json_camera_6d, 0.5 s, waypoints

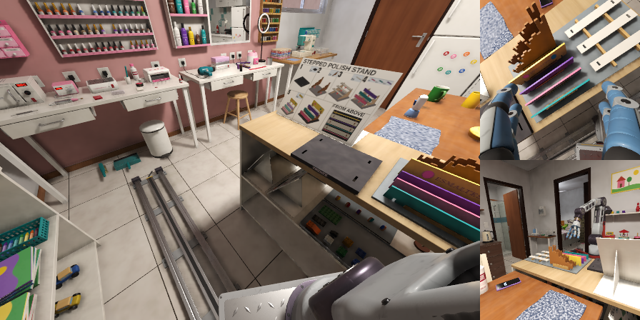R 525 43 269, 42 53 74, 13 77 -62, 126, tips 18 -74 147, 18 74 147, -18 74 147, -18 -74 147. Base. Camera 407, 0 -75 -66
{"arm": {"position": [0.525, 0.043, 0.269], "rotation": [0.897, -0.358, -0.258, 0.128, 0.771, -0.624], "gripper": 0.126, "thumb": [0.018, -0.074, 0.147], "index": [0.018, 0.074, 0.147], "middle": [-0.018, 0.074, 0.147], "ring": [-0.018, -0.074, 0.147]}, "base": [0.000, 0.000, 0.000]}

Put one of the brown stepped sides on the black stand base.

{"arm": {"position": [0.553, 0.026, 0.305], "rotation": [0.867, -0.498, 0.007, 0.363, 0.622, -0.694], "gripper": 0.103, "thumb": [0.018, -0.059, 0.147], "index": [0.018, 0.058, 0.147], "middle": [-0.018, 0.058, 0.147], "ring": [-0.018, -0.058, 0.147]}, "base": [0.000, 0.000, 0.000]}
